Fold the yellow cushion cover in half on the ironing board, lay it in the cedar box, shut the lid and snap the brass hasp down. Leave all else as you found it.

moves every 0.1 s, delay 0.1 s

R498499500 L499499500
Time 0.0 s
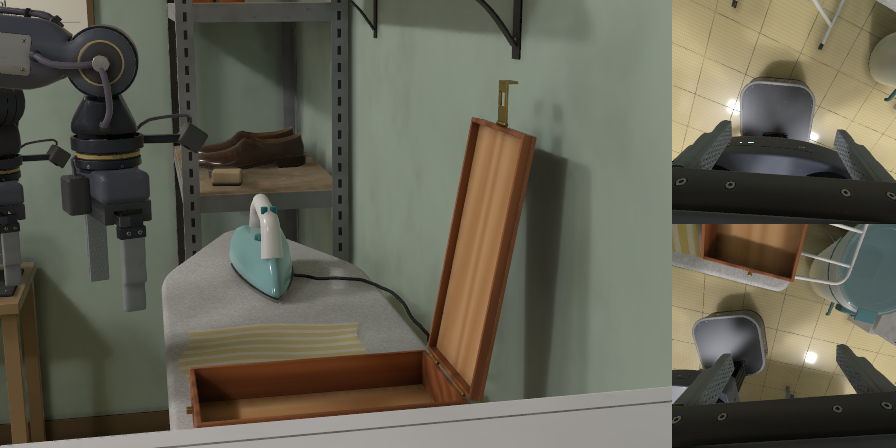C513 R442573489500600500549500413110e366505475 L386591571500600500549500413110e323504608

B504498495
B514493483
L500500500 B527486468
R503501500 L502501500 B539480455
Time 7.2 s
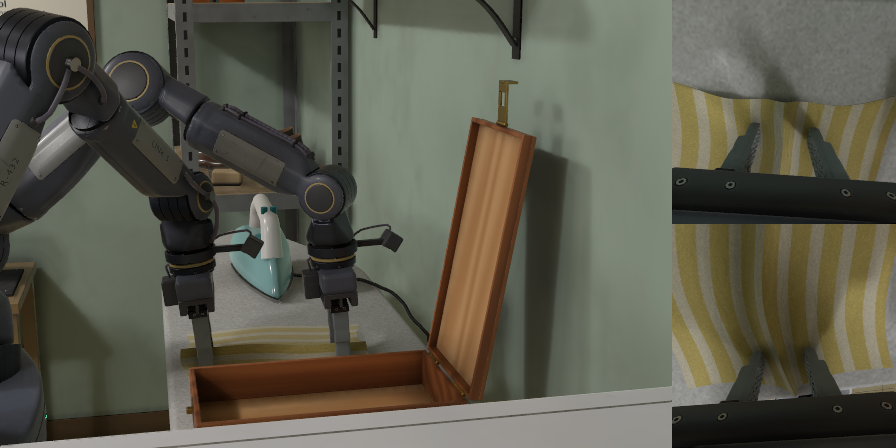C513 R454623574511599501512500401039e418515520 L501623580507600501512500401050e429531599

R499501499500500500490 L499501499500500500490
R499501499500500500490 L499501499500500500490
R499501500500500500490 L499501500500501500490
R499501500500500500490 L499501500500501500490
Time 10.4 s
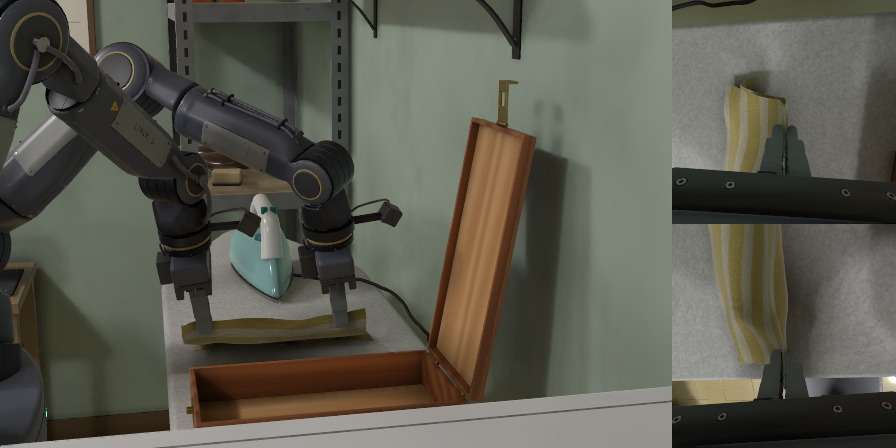C513 R454613568511595528511527404003e418508498 L502613574510595528511527404002e430530587

R502514475508500501500 L502513475508500500500
R502512478506500501500 L502511478507500500500
R500507487 L501506487
R499501496501500500500
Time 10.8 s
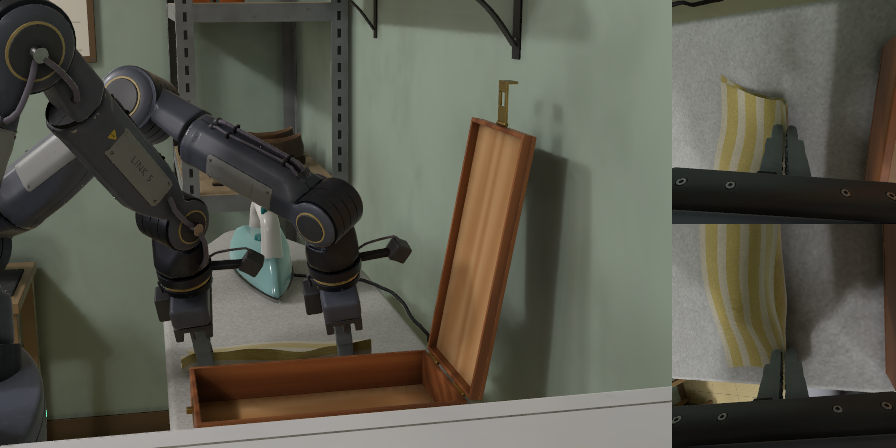C513 R456619557510592538511537408003e422509489 L503619563510592538511537408002e434536576

R499499501
L498500501
hold
hold
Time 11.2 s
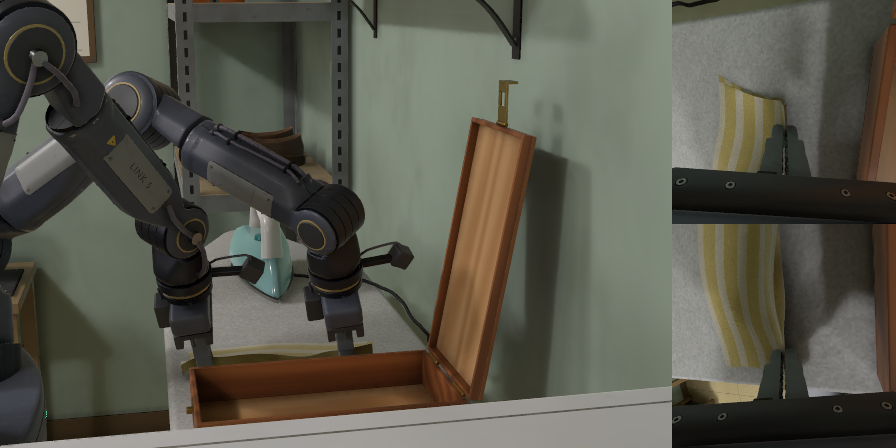C513 R456619557510592538511537408003e422509489 L503620563510592538511537408002e434536576

L499499500
hold
R499500501
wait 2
R499499500500500500540 L499499500500500500540
R499500500500500500540 L499499500500500500540
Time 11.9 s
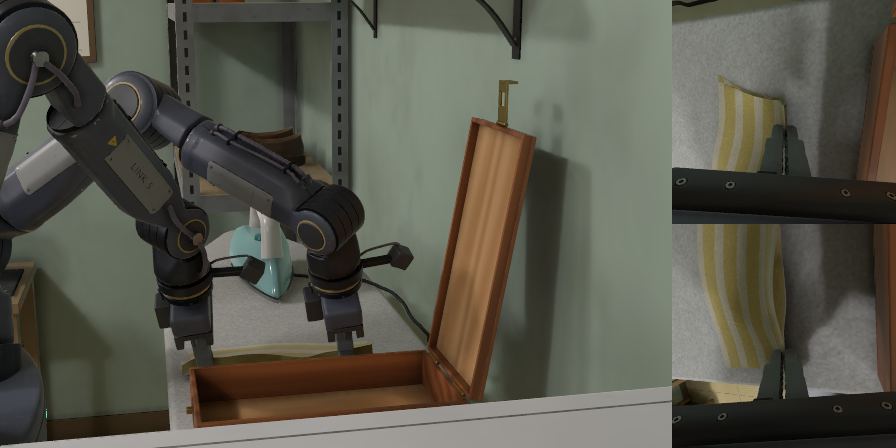C513 R456619557510592538511537408003e422509489 L503620563510592538511537408002e434536576

R499500501500500500540 L499499500500500500540
R499499500500500500533 L499499500500500500540
R499499500 L499499500500500500538
hold
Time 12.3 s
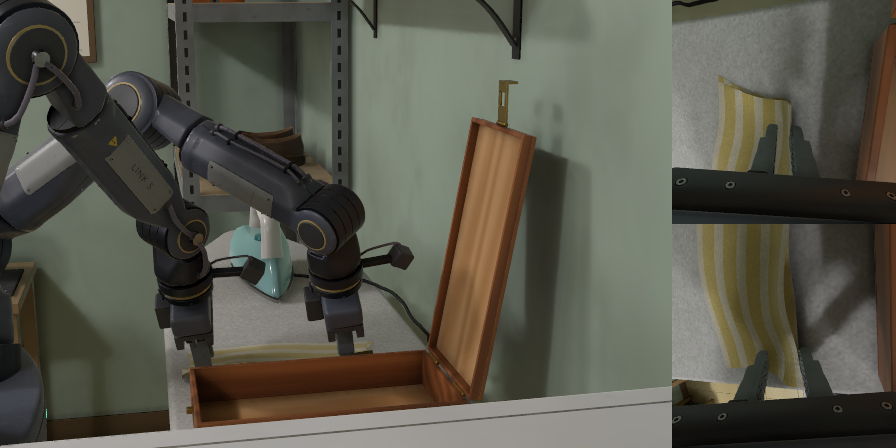C513 R456619557509592538511537408044e422509489 L503619563510592538511537408028e434536576

hold
L499500501
R499499499 L499499500
R500493493498500499500 L500493493498500500500
R501487486495500499500 L501487486495500499500
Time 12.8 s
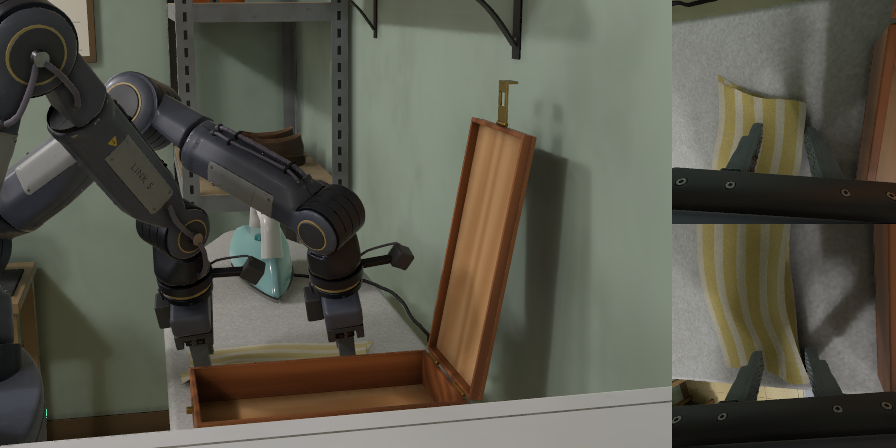C513 R456619557509592538511537408044e421508488 L503619563509592538511537408044e434536576

R500486488491500499500 L501485487491500498500
R499488495487500499500 L500487494487500498500
R499490500485500498500 L499489501486500498500
R499491502485500498500 L499490503485500498500
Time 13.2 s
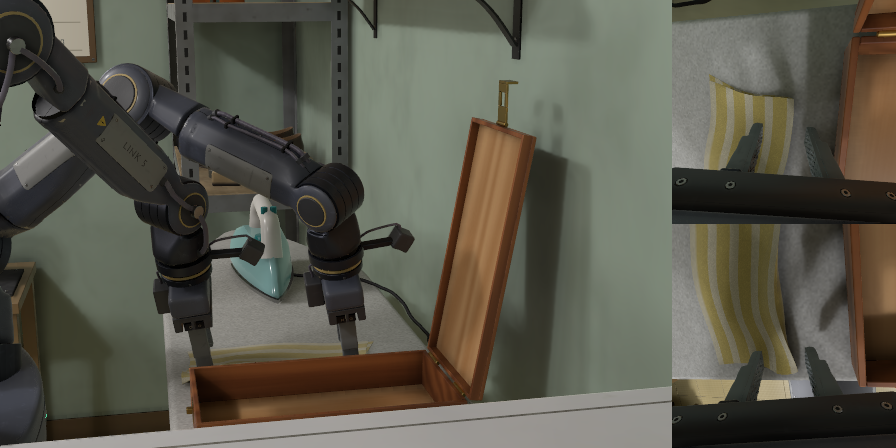C513 R456614553511597524512522403044e415506492 L504614558512597523512522403044e431532582

R499490502485500498500 L499490501485500498500
R499490502486500498500 L499491501486500498500
R499494501491500498500 L499494501491500499500
R499498500 L499497501
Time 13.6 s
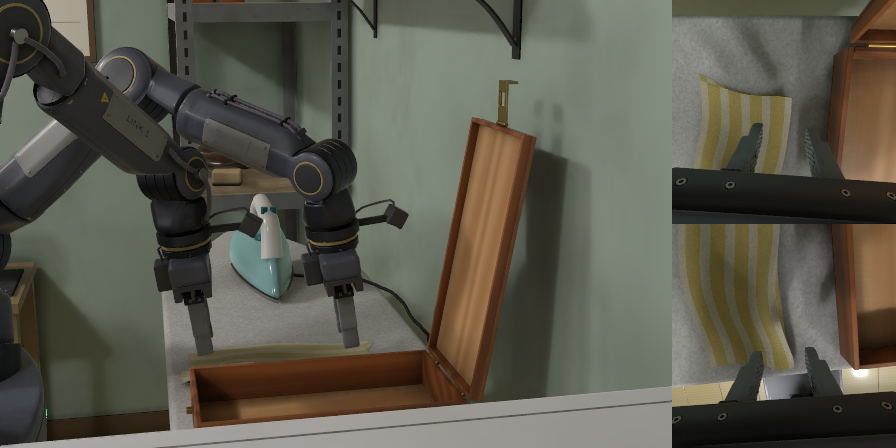C513 R456610554514599503512501401044e412506500 L503610559514599503512501401044e428529592

hold
L499499499500500500500
R499501500 L499501500
R499512501 L499513500
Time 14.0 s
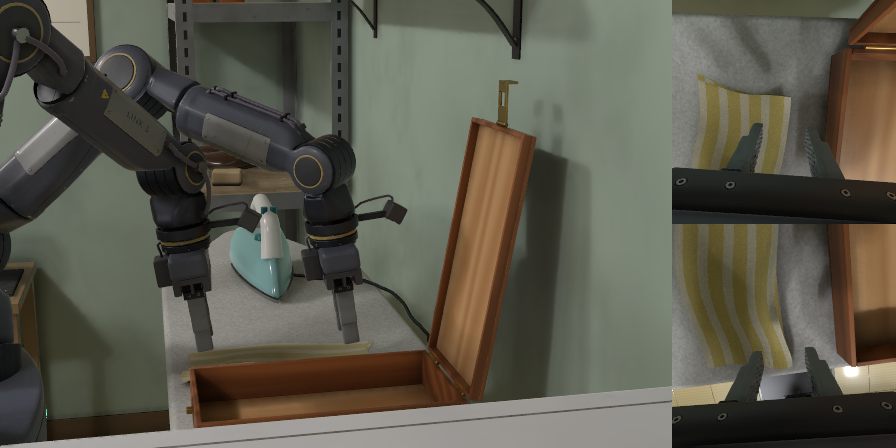C513 R456610554514599502512500401044e412506500 L503610559514599502512500401044e428529593

R498525502500501501500 L498526501500501500500
R499528502 L499527501
R499524501 L499523501
R498513500 L499513500
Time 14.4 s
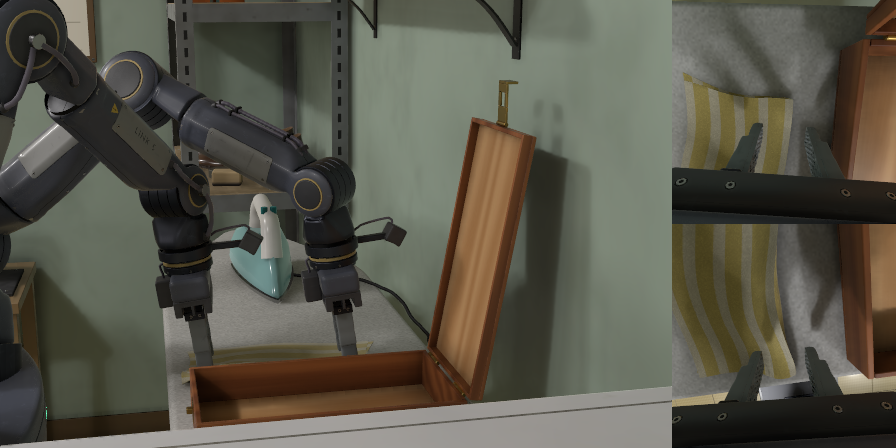C513 R456620554513599501511500401044e416509507 L503620559514599502511500401044e431532592

hold
hold
hold
R499500500500500499460 L499500500500500500460
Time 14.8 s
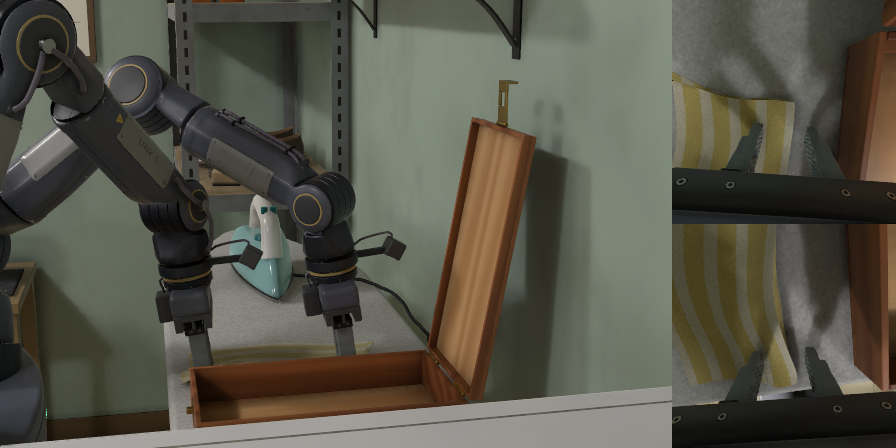C513 R456622554514599502511500401044e417509507 L503622559514599502511500401044e431532592

R499500500500500499460 L499500500500500500460
R499499500500500500460 L499499500500500500460
L499499500500500500460
R499499500500500500463
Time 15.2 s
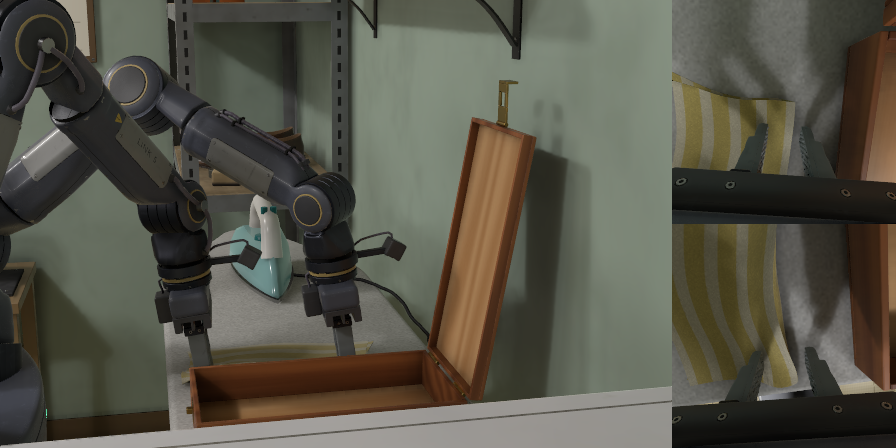C513 R456622554514599502511500401030e416509507 L503622560514599502511500401019e432532592

R499500500
hold
hold
hold
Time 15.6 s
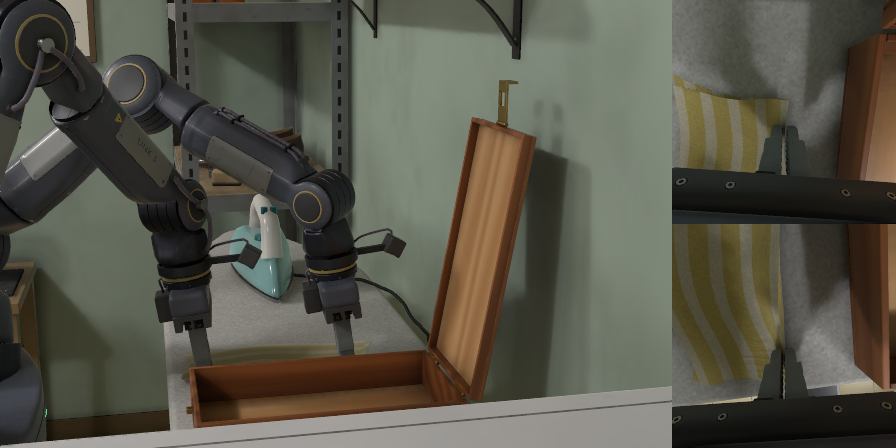C513 R456622554514599501511500401002e416509507 L503621560514599502511500401004e431532592

hold
R503485496500499499500 L502488496500500499500
R506469492 L505472493500499497500
R506462490501498498500 L506463491500498496500
R506462490500498498500 L506461492500498496500
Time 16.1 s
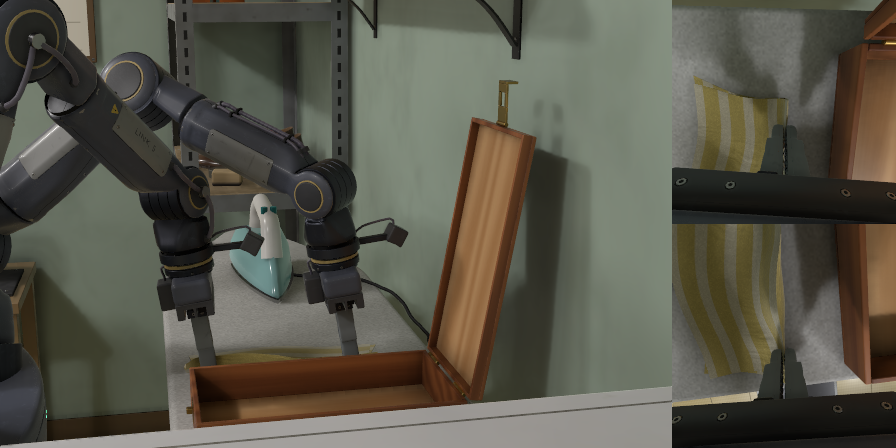C513 R458613552515599502512500401002e413506499 L505614558517599502512500401002e429529591

R507460489500498498500 L506460492500498495500
R507460488500498498500 L506460491501498495500
R507462487500498497500 L506461490501498495500
R507462487500499497500 L507461489501499494500
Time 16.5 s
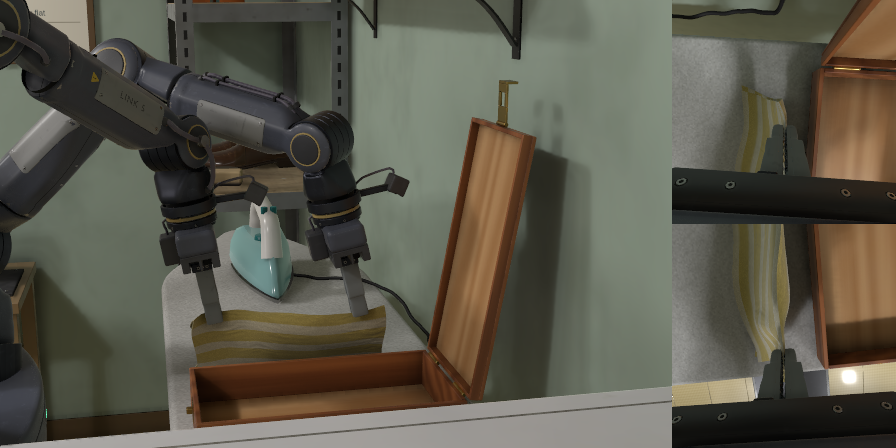C513 R461596547518598503516500401002e407503489 L508596554523597504515500401002e425525587

R507465485500499497500 L507465487501499494500
R508468480500498497500 L508468483501498494500
R508480473500499498500 L508480476501498495500
R508493468501499498500 L508493470501499496500
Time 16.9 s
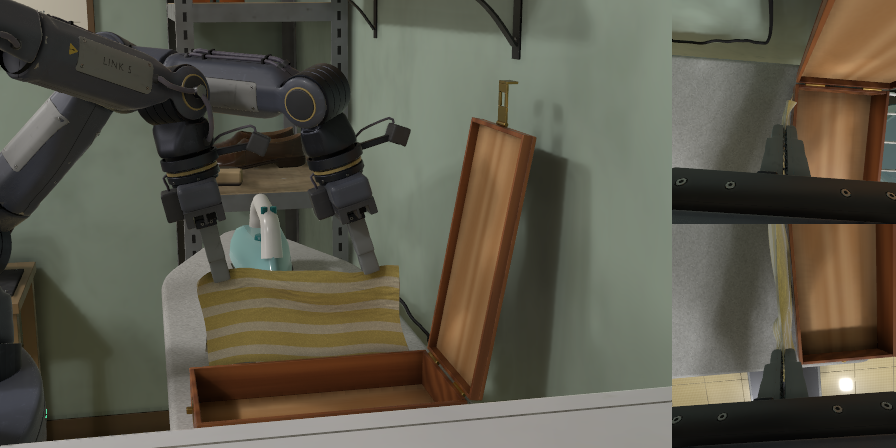C513 R465582539523597504518500402002e402502479 L511582547531595505518499402002e425524581

R506510469 L507511470
R504524473 L505524473
R504531478 L504531478
R503534480 L503534480
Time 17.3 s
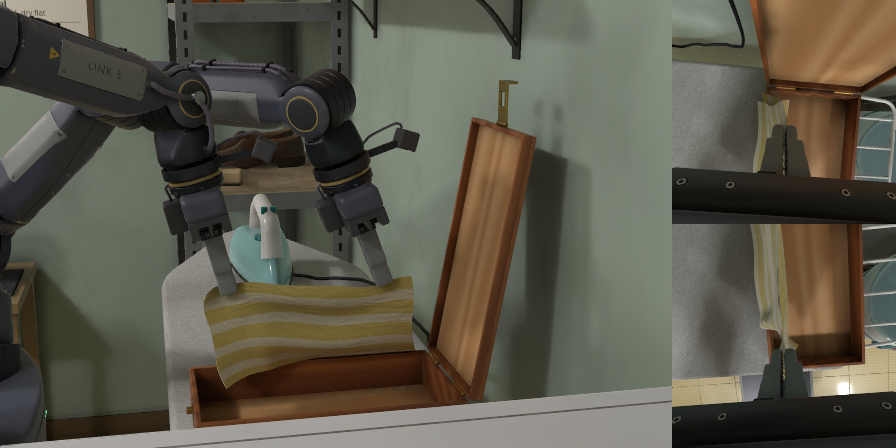C513 R468588526524597505519500402002e401503474 L514588535533594506518500402002e429531572

R502534481 L502534481
R502534481 L502534481
R502532479 L503533480
R503529477 L504530478500500499500
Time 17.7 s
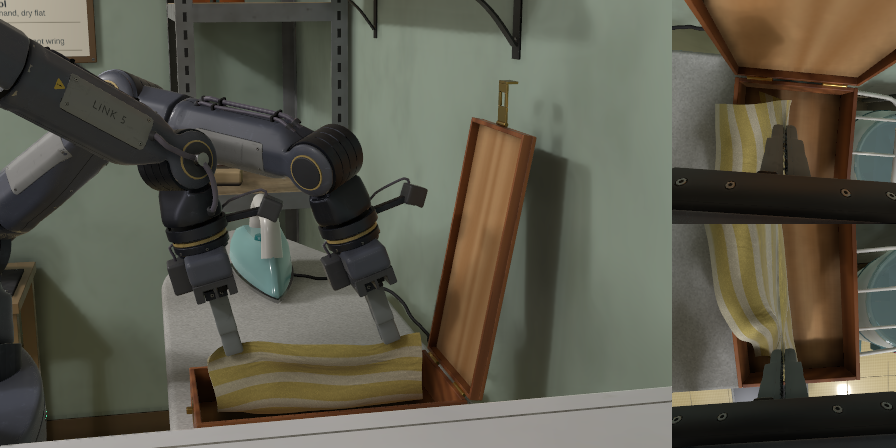C513 R469604517524597505519500402002e405503475 L516604526533594506518500402002e432538565

R503527476 L504527476
R503524477 L504523477
R502518481 L503518481
R501512486 L502512486
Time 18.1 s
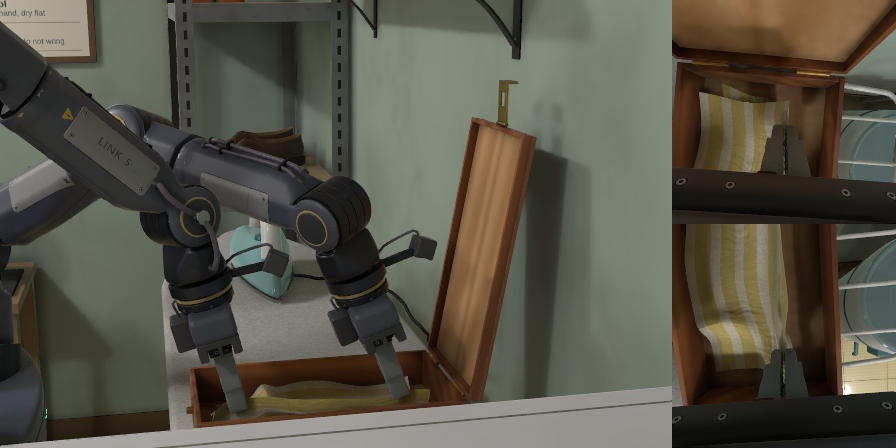C513 R471615507524597505519501402002e409505475 L518615516533594506518500402002e435548556

R500506493 L500507493
hold
R499499501 L499500501
hold
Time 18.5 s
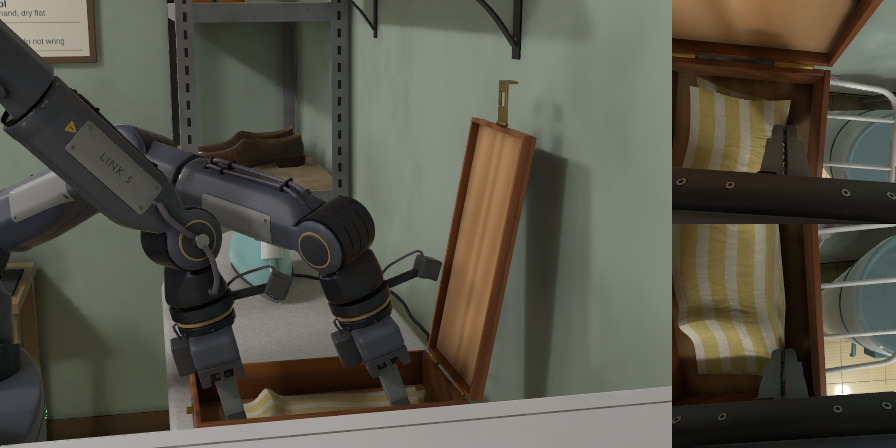C513 R472618504524597505519500402002e410505475 L518618513534594506518500402002e436551554

hold
hold
R498499501500500500518 L499500501500500500518
hold
hold
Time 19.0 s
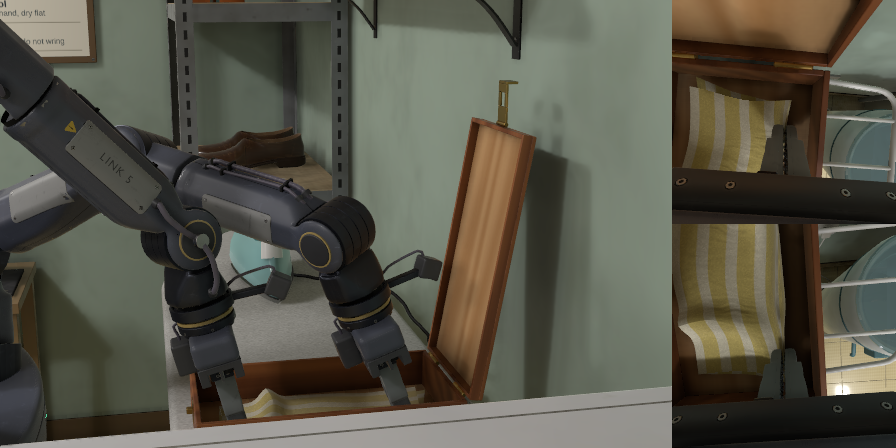C513 R472618504524597505518500402006e410505475 L519618513534594506518500402002e436551554

hold
hold
hold
R499492502 L498492503
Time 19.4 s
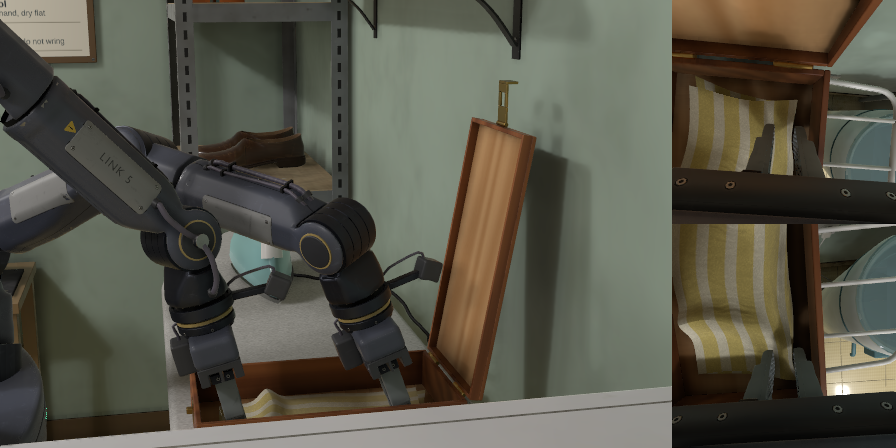C513 R472618504524597505519500402020e410505475 L519618513534594506518500402020e436551554

R499478505 L498478506
R497467511 L497465510
R496462517 L495461516e496481516
R495465520 L494465520
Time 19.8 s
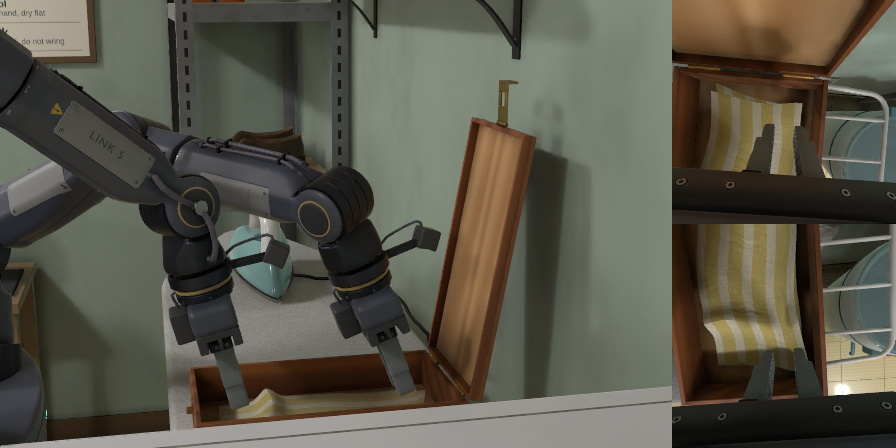C513 R471606508524597505519500402020e403504471 L518605517534594506518500402020e434544559

R495472519 L496473520
R497482513 L497481513
R498492506 L498491506
hold
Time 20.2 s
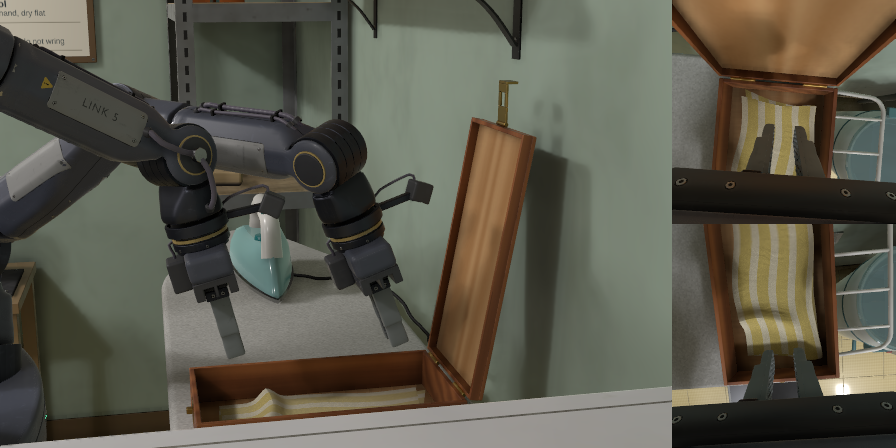C513 R470597514524597505518500402020e400503470 L517597522534594506518500402020e432539563

hold
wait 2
L498499502
hold
R499499501
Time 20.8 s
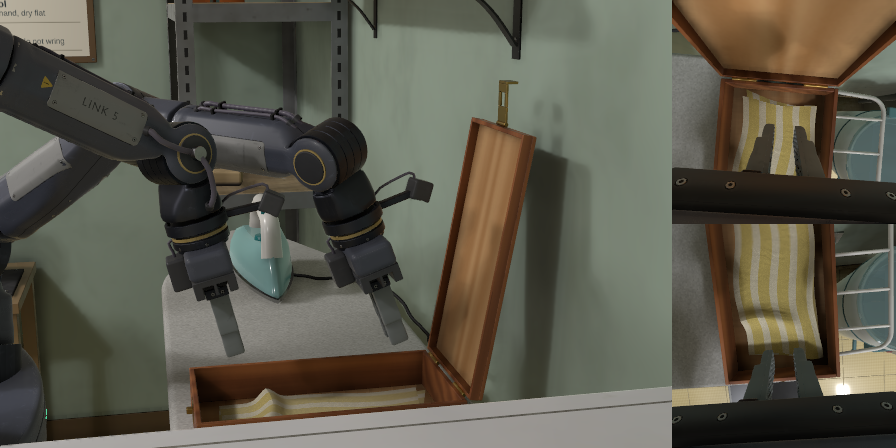C513 R470597514524597505518500402020e400503470 L517597523534594506518500402020e432539564

hold
hold
R513485504501500494526 L488498518500500501520
R527470507502500489500 L477497535499500502500
R532462509502500487500 L472495543499500502500
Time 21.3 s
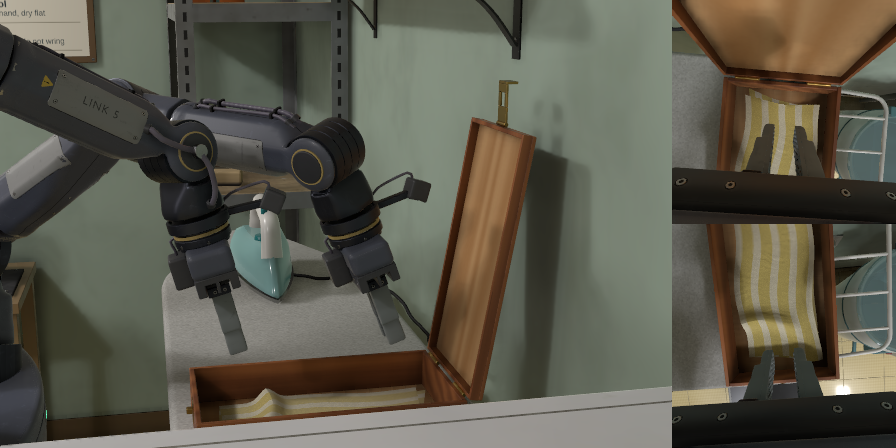C513 R474593515529595506519501402021e399503470 L514597528533594506518500402020e429531571

R536461508502501486500 L468496543499501503500
R535461508503500486500 L469495545500500502500
R538462506503502487500 L467494542499502501500
R536460508503501487500 L469494546499501501500
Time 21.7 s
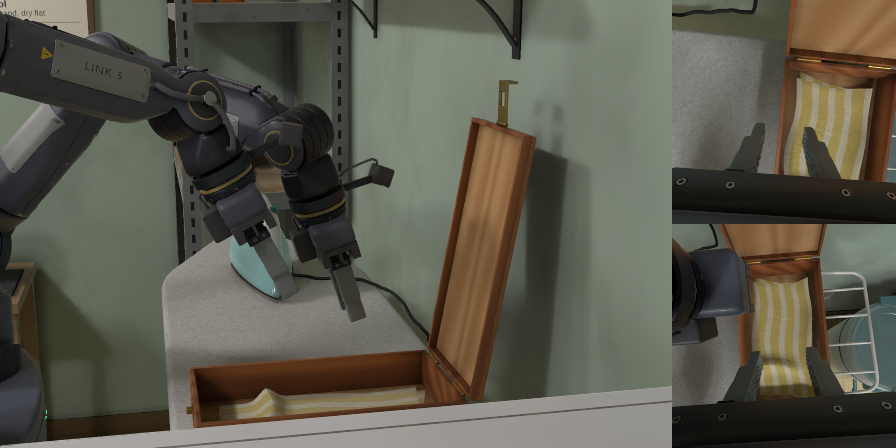C513 R489576518549587509519500402046e399503470 L501595547529596506519500402040e419519587

R534460509503500486500 L471496544499500502500
R535459508503500485500 L474497539500500502500
R534459509502500485500 L479497531500500502500
R534459508502500485500 L488498517
